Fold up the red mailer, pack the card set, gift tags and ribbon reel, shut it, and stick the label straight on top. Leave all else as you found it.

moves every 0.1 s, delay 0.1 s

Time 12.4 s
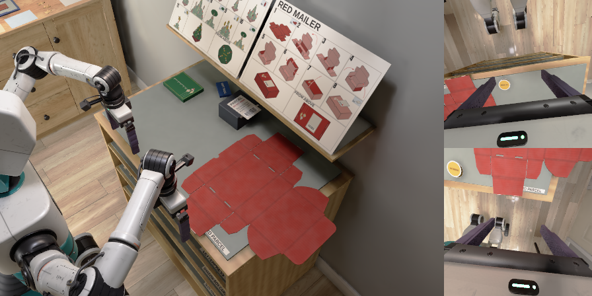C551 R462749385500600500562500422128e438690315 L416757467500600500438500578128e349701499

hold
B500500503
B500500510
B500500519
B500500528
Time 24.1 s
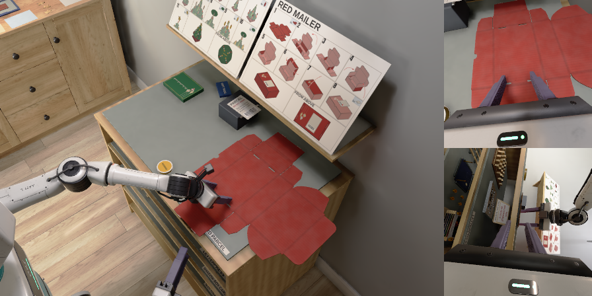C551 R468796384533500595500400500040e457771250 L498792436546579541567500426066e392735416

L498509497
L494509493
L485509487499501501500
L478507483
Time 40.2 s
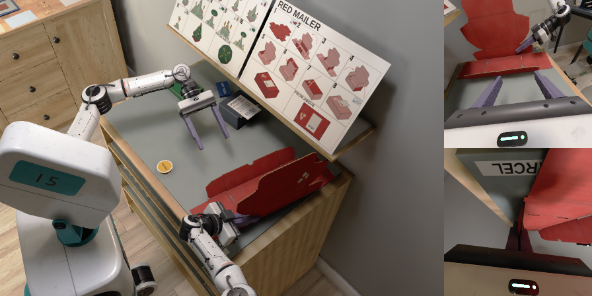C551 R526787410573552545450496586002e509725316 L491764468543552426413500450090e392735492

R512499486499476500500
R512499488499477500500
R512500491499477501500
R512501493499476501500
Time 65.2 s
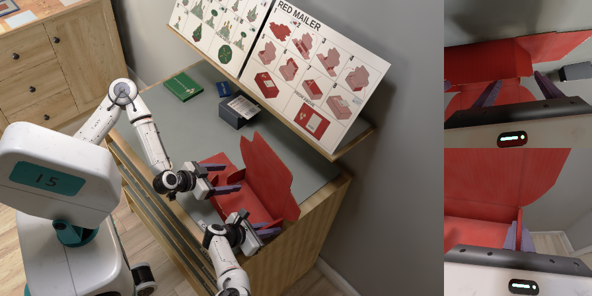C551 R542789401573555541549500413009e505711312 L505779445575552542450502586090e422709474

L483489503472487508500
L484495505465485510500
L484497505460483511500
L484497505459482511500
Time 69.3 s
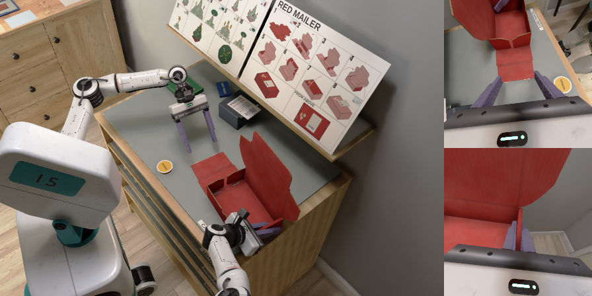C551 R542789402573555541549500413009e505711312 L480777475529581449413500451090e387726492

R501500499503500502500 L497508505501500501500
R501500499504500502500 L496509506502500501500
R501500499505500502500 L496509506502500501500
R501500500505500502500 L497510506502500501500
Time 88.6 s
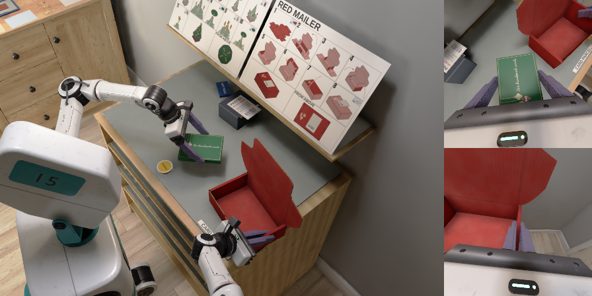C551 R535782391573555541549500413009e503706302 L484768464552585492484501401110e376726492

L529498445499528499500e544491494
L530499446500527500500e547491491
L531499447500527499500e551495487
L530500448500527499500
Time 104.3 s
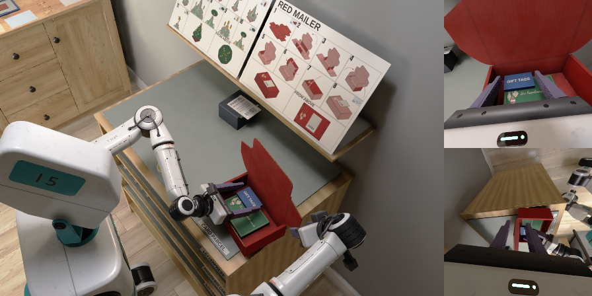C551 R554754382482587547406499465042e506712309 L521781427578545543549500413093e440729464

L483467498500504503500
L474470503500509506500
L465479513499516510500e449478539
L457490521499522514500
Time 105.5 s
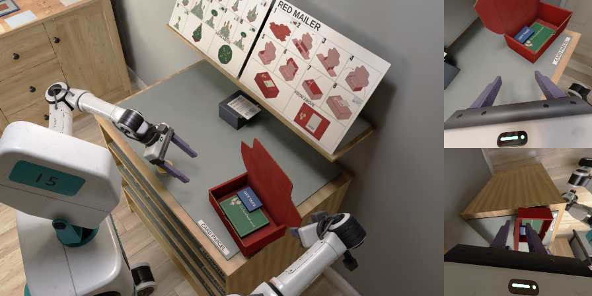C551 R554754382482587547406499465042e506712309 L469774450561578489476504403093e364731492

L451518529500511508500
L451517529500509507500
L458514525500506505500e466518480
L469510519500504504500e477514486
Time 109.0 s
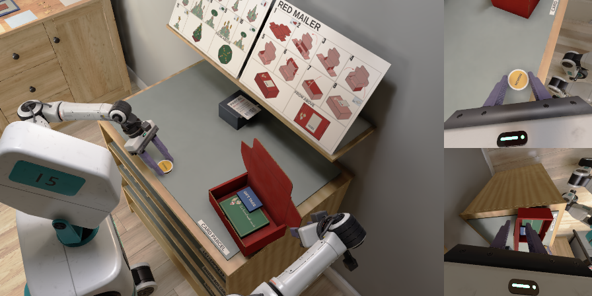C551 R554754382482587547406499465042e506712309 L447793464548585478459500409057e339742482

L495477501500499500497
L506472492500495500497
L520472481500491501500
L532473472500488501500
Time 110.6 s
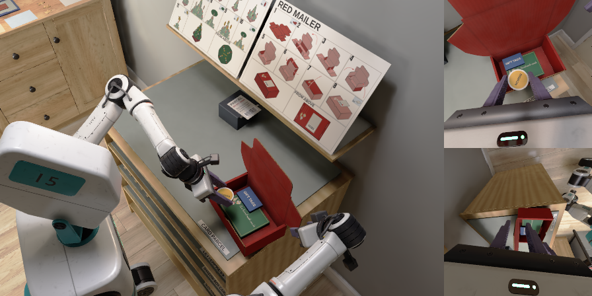C551 R554754382482587547406499465042e506712309 L506766413549585518533500406057e430703463

L540513467500487499500
L531511473500489499500
L520508483500493499500
L509504493500497500500
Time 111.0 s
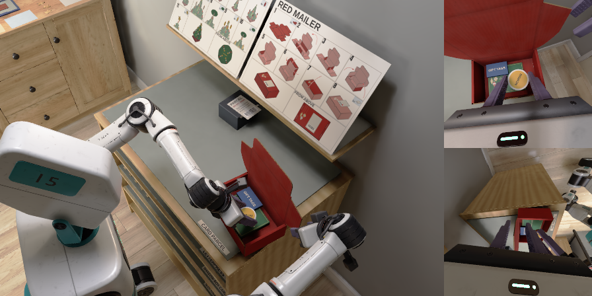C551 R554754382482587547406499465042e506712309 L519770401546585526548501412057e443705446

hold
hold
L500500501499501499500
hold
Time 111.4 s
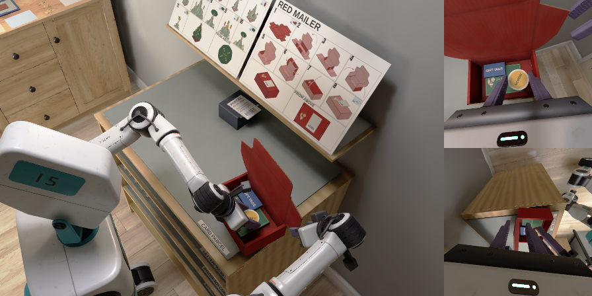C551 R554754382482587547406499465042e506712309 L520771400546585526549501413057e445706443

L502502501
L504507502
L506514504e504504497
L508520505
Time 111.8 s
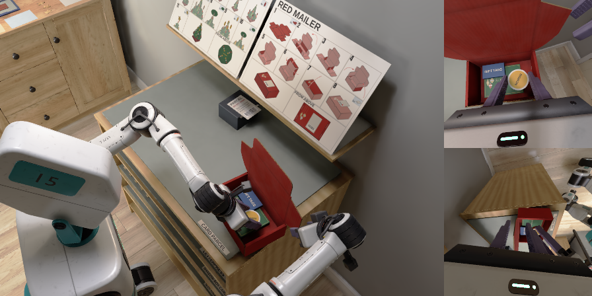C551 R554754382482587547406499465042e506712309 L521773401546585526549500413057e445707443

L508524504500500500500
L506525503
L504522502
L502517501
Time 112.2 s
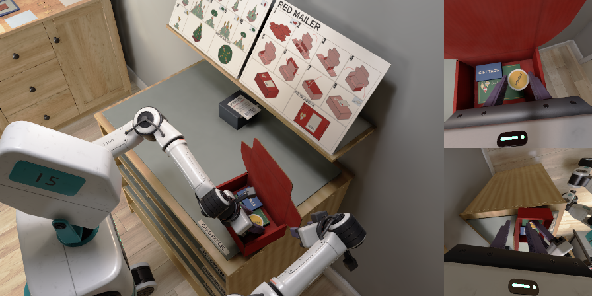C551 R554754382482587547406499465042e506712309 L524783403546585526549500413057e447711443

L500511500
L499505500
hold
hold
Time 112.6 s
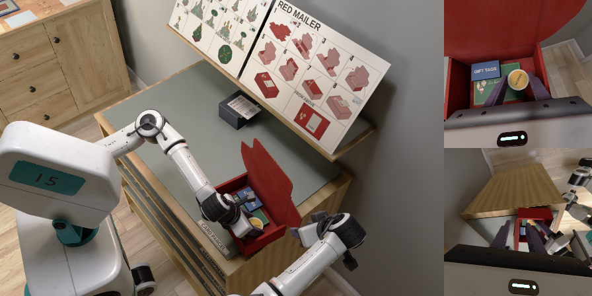C551 R554754382482587547406499465042e506712309 L525788403546585526549500413057e448714443

L500500500500500500509
hold
hold
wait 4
L501494500
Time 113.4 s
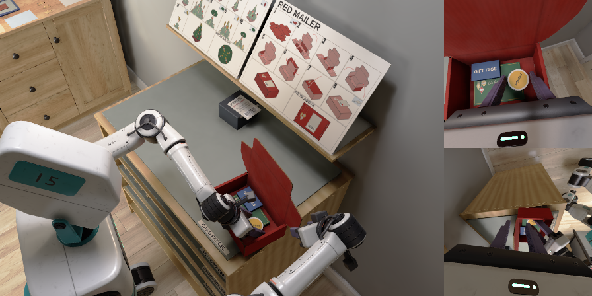C551 R554754382482587547406499465042e506712309 L525788403546585526549500413066e448714443

L500486500
L496475498
L490466496
L485466506500506499500
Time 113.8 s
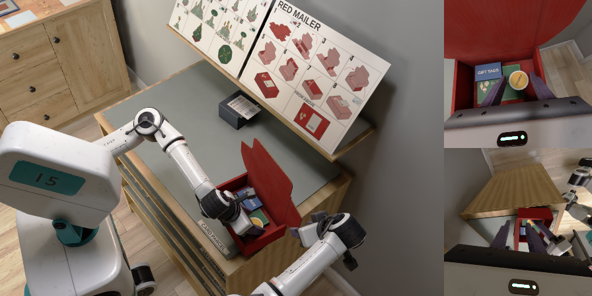C551 R554754382482587547406499465042e506712309 L524781403546585526549500413066e447711443

L481474521500515498500
L478483537499522497500
L475491547499526497500
L472494550499527497500e435516567
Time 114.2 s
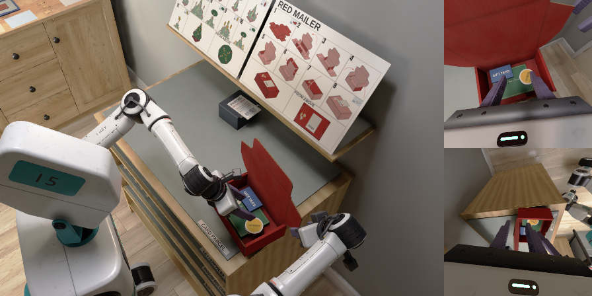C551 R554754382482587547406499465042e506712309 L516769411553583516530498405066e435706460

L471494550499527497500e429522557
L473494550499527497500e430528545
L475494549499527497500
L482493546500527497500
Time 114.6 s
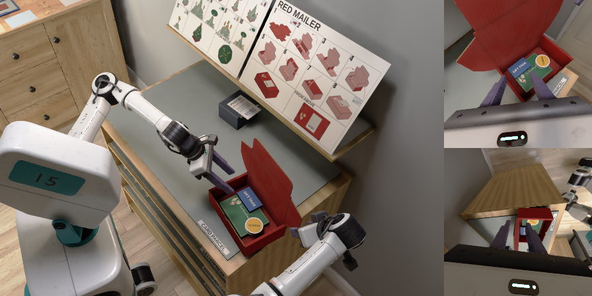C551 R554754382482587547406499465042e506712309 L504767433559580490489496401066e405716486

L490493542500528496500
L496494539500528496500e491527506
R499500502499500500500 L507494532500527496500e515523501
R498500504498501499500 L520495524500525497500e534514495
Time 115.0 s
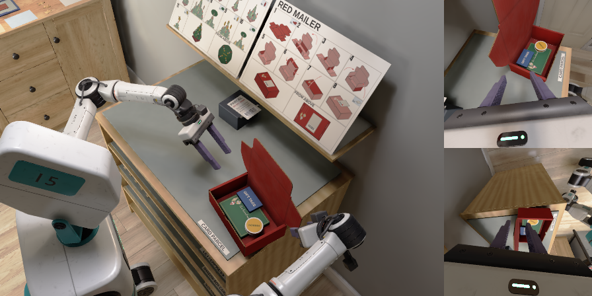C551 R554754382482587547406499465042e506712309 L499763452554576465450497414066e390728492

R498501505498501498500 L527495518500524497500e547504489
R496501511496500498500 L527496506503518500500
R493500519493500498500 L524498492507509503500
R492499520493500497500 L519500486508503505500
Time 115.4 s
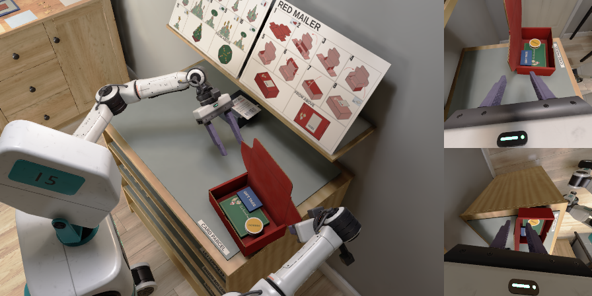C551 R552754385484589543406500466042e505710311 L509761459541575448423498436066e408731488

R494499515495500497500 L513499488507500504500
R497500508497500499500 L507499492505499502500
R499500503 L503500497502500501500
hold
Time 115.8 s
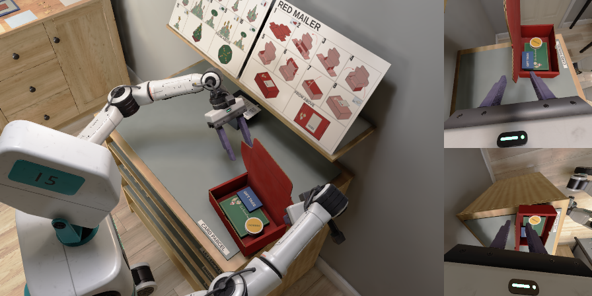C551 R550754392487593536406500466042e503708320 L514761454535582455422499438066e418726482

L500500500
R500500500500500500460 L500500500500500500460
R500500500500500500460 L500500500500500500460
R500500500500500500460 L500500500500500500460
hold
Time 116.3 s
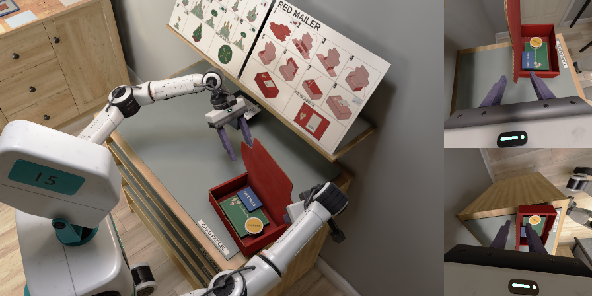C551 R550754392487593535406500466042e503708320 L515761454535582455421499438066e419726482

hold
R500500500500500500475
hold
R501500500 L501500500500500500460
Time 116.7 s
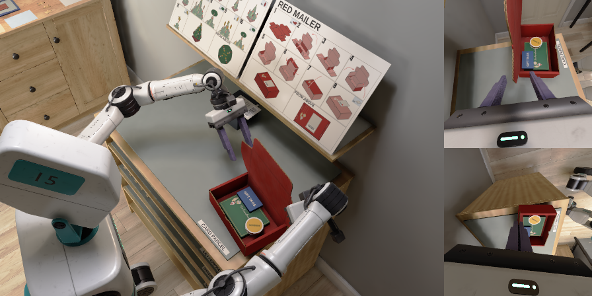C551 R550754392487593535406499466002e503708320 L515761454535582455421499438055e419726482

L501500500500500500466
R499500500499505500500 L499500498500495501500
R497500499499513500500 L497500497500487501500
R494500499499522500500 L495499494500478500500
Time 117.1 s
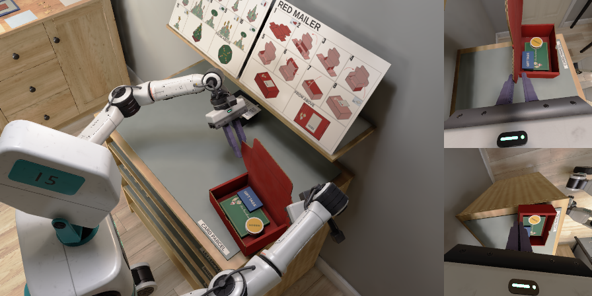C551 R550754392487593536405499468002e503708319 L515761454536582456423499436011e418726482

R491500499499530500500 L493499492500470500500
R490500500499534500500 L493499489500466500500
R489500501499535500500e486478484 L495499488500465501500
R489500502499535501500e483476494 L497500488500465501500e498478495
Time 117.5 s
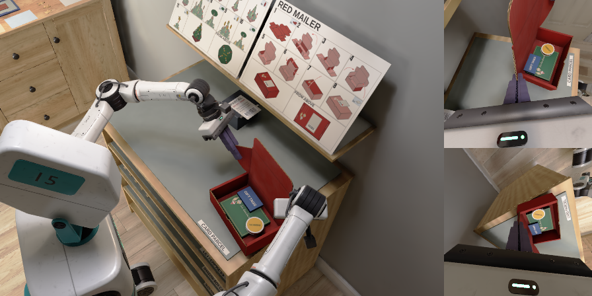C551 R547754392503593538400499509002e501701306 L512761451551582475456500410002e407723487

R489500503499535501500 L497500487500466500500
R490500504500535500500 L498500486500466500500
R490501504500535499500e487483511 L500501487500465499500
R490502504502534497500e488485511 L501502487501466496500
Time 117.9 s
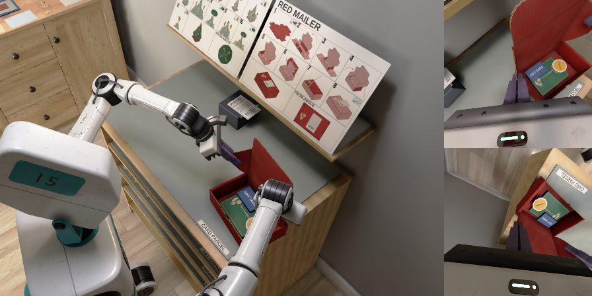C551 R542754393522592531419500559002e493690305 L511761445557582504507500400002e410714483

R489504504505533495500e487485509 L500503487503467493500
R489505501507524492500e489488501 L497505490504477489500
R489506496508511489500e493493488 L495507494506489487500
R490508494508504488500e496497482 L493508496507497487500
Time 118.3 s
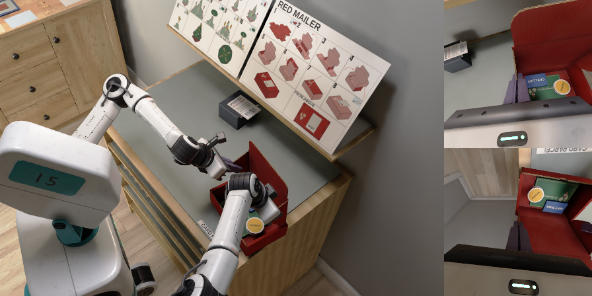C551 R537755395543587523453500588002e488684308 L511762439557575534551500414002e422706472

R491508494507502487500e499500484 L493509497507498487500
R491509494507501487500e502503487 L494509498507499487500
R492510494507500487500e506507490 L494510498508500487500
R493511494507500487500e510511493 L494510498508500487500
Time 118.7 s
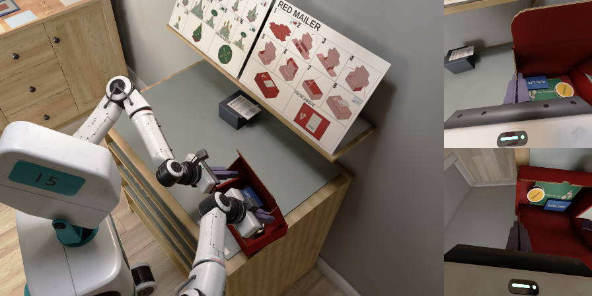C551 R533759393561573532455498589002e487684301 L508765438571556542552498415002e423707472

R493511494506499487500e514516496 L495510498508500487500
R494511494506499487500e514516501 L496510499508501488500
R495511495506499487500 L496511500508501488500
R496508497504499491500 L497508500506500492500
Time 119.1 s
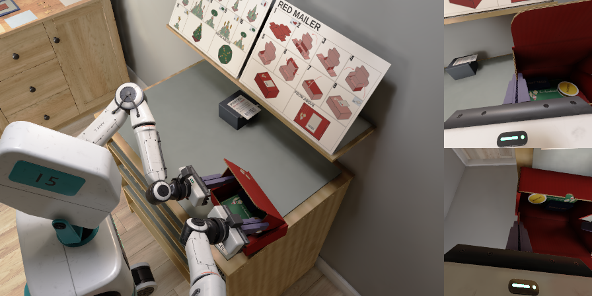C551 R529763390574554540453499588002e492690299 L506770437581535546550499413002e430712469

L498504500502500497500
hold
hold
R501500500500501501540
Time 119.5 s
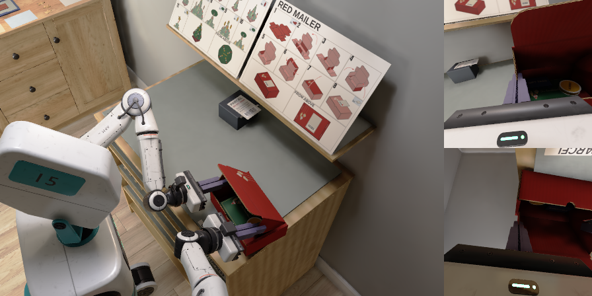C551 R528765389578546543451500587002e495692301 L505771436584526547549500413002e433715467

R501500500500501501540
R501500500500501501540
R501501500500500501540
R500501500500500501540 L500501500
R500500500500500500520
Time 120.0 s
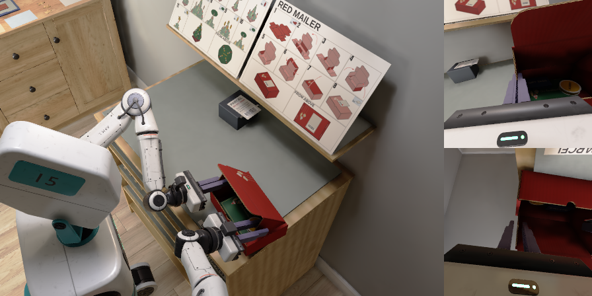C551 R528765389577546543452499588034e495692301 L505771436584526547549500413002e433715467

hold
hold
hold
hold
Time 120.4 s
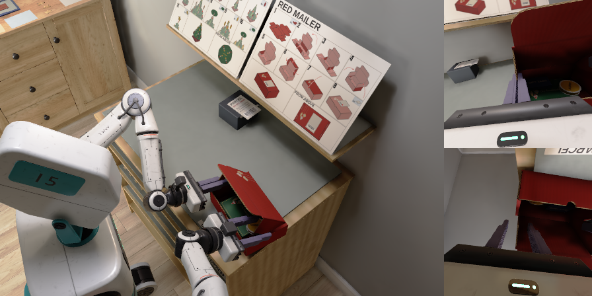C551 R528765389577546543452499588054e495693300 L505771436584526547549500413002e433715467

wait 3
R495503498498500503500
R488506494496500508500
R483507487491498511500e494496482
R481506481487494513500e493498471
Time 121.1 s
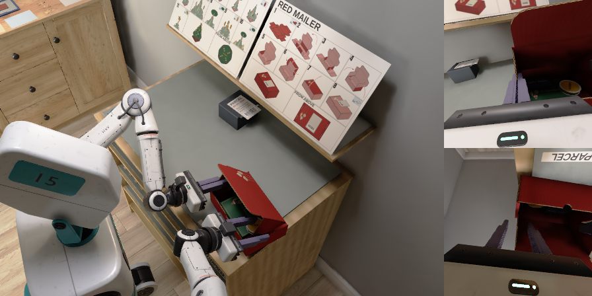C551 R526766388575552542452499588054e494692299 L505771436584526547549500413002e433715467

R488496479484487511500e488498460
R499483479482481506500e483499454
R507475481482477502500e483502459
R511472489482475501500e493508473
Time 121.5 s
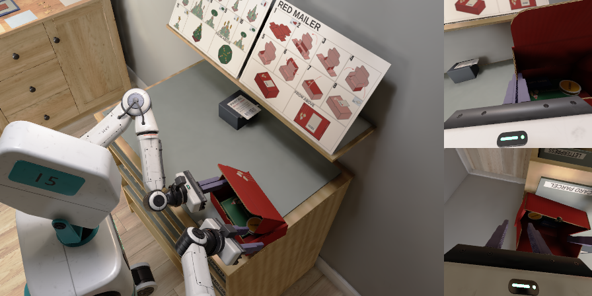C551 R521764379559571539437511577054e489691283 L505771436584526547549500413002e433715467

R514470496482474500500e506515488
R517469502481473500500e512512505
R520465509479471500500e512499525
R517464519478469499500e510488543
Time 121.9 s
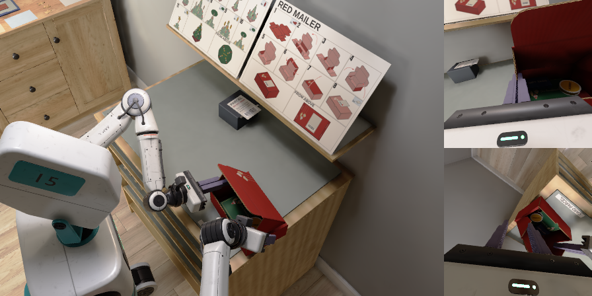C551 R528749377541584537411527536054e491695280 L505771436584526547549500413002e433715467

R510470527479469499500
R500480533479470499500
R489490539480471499500
R481499540483475499500
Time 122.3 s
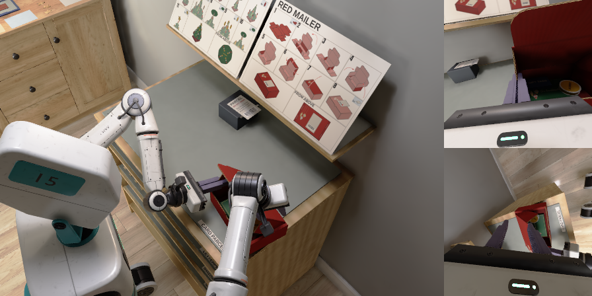C551 R531738387527593525406531489054e493690300 L505771436584526547549500413002e433715467

R480505532487480499500
R482509519491486500500
R484512505496494500500
R487515496499499500500
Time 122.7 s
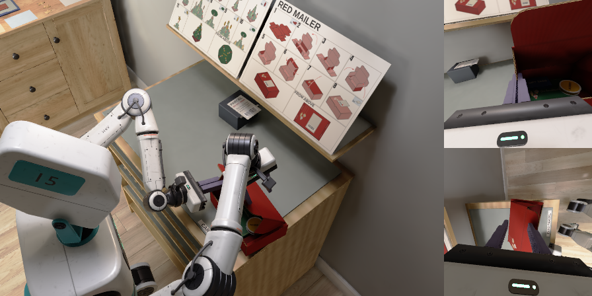C551 R523739401521597512415524454054e492690321 L505771436584526547549500413002e433715467

R490519494499500503500e503502493
R493523496497500506500
R497525498496500508500 L501500501499499502500
R501525501495500510500
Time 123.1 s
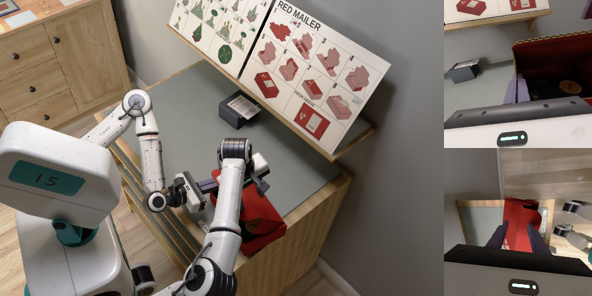C551 R519746400517598510415520452053e493691320 L505772436585524547549499413002e433716467

R505524502493501512500e504515524
R509523504493501512500e502517531
R512521506493500513500
R511517506494500511500
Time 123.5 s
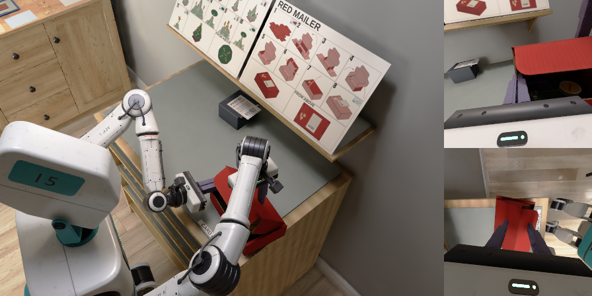C551 R520755401497600499413497451054e494701335 L505771436585525547549499413002e433716467

R507511504497501505500
hold
hold
R504502500
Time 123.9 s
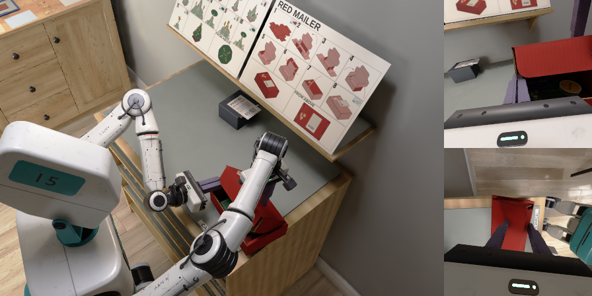C551 R522758402489599494414487451054e494705341 L505771437584526548550500413002e433715467

hold
L500501499500500500516
hold
hold
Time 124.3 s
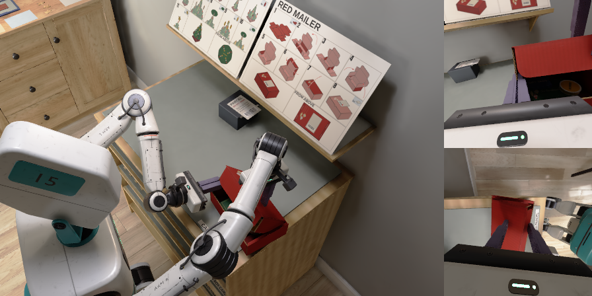C551 R522758402489599494414487451054e494704341 L505771437584525548550500413002e433715467

hold
L500500500
hold
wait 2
L498500499499500501500
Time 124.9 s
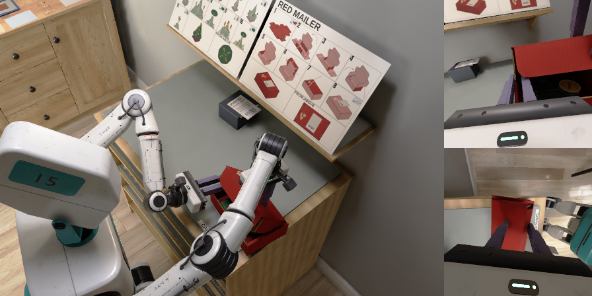C551 R522758402489599494414488451054e494704341 L505771436584526548550500413018e433716467

L492500496499499502500e502496495
L484500492498497503500e505487489
L477499490497495504500e507480481
R502503499501501497500 L473497497497491505500e505476478
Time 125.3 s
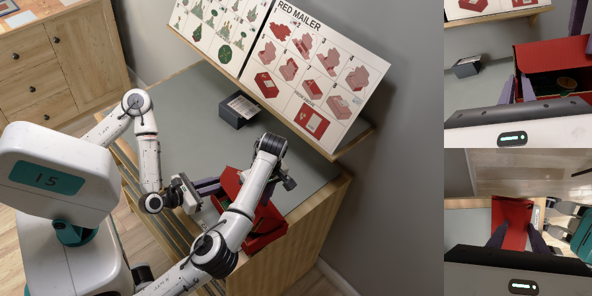C551 R522758402489599494414488451054e494704341 L500771434582530550552499415018e434713465

R499508498504501492500 L474495512497484505500e500474482
R497512496507501488500 L478493522497481504500e495475487
R495513495508501487500 L484493522497483503500e493479491
R496514495507500487500 L490496515498489502500e494484493
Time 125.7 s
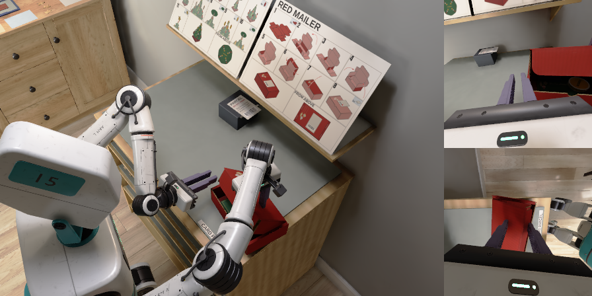C551 R520761401501600501413502451054e496700332 L489769440567537565570499428018e434702457

R496514496507500487500 L496498507499494501500e497492496
R497514496507501487500 L499499502e499498499
R497514496507501488500 Le500499500
R497514497507500488500
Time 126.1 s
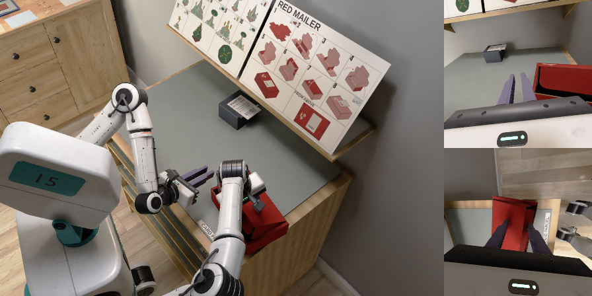C551 R518767400522597512415525453054e496695318 L487768442561539569575499434018e432698455

R497515497507500488500
R498512498506500490500
R499507499
R500502499
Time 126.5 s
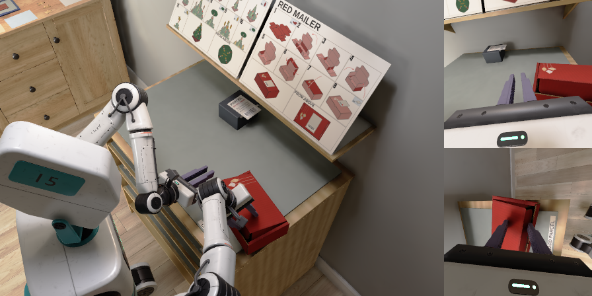C551 R517772399537590521421543456055e494692312 L487768442561539569575499434018e432698455

hold
R500501499500500500500
hold
hold
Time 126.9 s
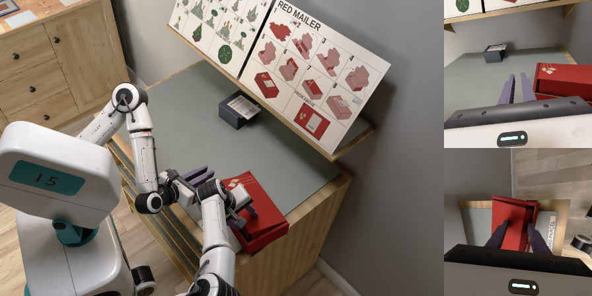C551 R517772399537590521421543456055e494691312 L487768442561539569575499434018e432698455

hold
R499502499498500502515 L503503507499502508512
R497504499497500505500 L507506514497504516500
R495505499497500506500 L510508523496507524500
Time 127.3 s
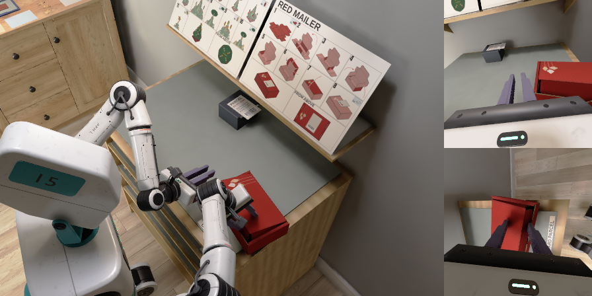C551 R516772398536591520420541455056e494692312 L488769444559545568574505433018e431697457

R496503500497500506500 L514509529496511531500
R496503499495500508500 L517509535498516532500
R496505499494500510500 L519509540502520530500
R497505499493500512500 L522508544508523526500e488506512
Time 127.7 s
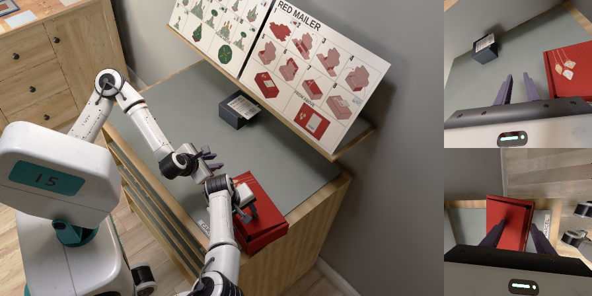C551 R515773398526595515417530454070e496694314 L495773458544570556552531420030e418698470

R497505499493499512500 L524506547513525522500e496505506
R497505500494499512500 L524503548520524517500e501511507
R497506500494500511500 L524502547526523512500e504522511
R498509500495500510500 L523502543530520508500e506525511
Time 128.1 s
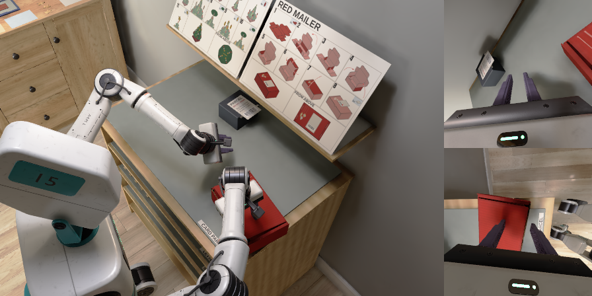C551 R514775397509599505413510452070e498698319 L505775479542570558509560421030e415701474

R498509500496499507500 L521500540532517505500e507525509
R499506501498499504500 L520497536534514503500e511520503
R499504501 L518497532534512501500e515515497
L515496523529509499500
